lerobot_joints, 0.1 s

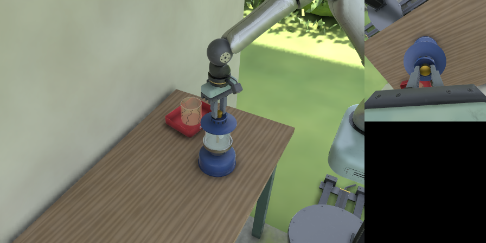R joints -4 36 40 95 -25 60 -106, 495 288 247, -1 0 -100, 38 93 0, 24. Torso joints 581. Base. Camera 117 1059 940, 43 -63 -65, -85 -53 -5
{"j1.pos": -3.7, "j2.pos": 35.5, "j3.pos": 40.1, "j4.pos": 94.6, "j5.pos": -25.4, "j6.pos": 59.7, "j7.pos": -106.2, "grip.pos": 22, "t1.pos": 580.8, "forward.pos": 0.0, "left.pos": 0.0, "turn_left.pos": 0.0}

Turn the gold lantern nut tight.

{"j1.pos": -7.4, "j2.pos": 33.7, "j3.pos": 34.1, "j4.pos": 94.7, "j5.pos": -21.0, "j6.pos": 58.4, "j7.pos": -83.7, "grip.pos": 13, "t1.pos": 580.6, "forward.pos": 0.0, "left.pos": 0.1, "turn_left.pos": 0.0}
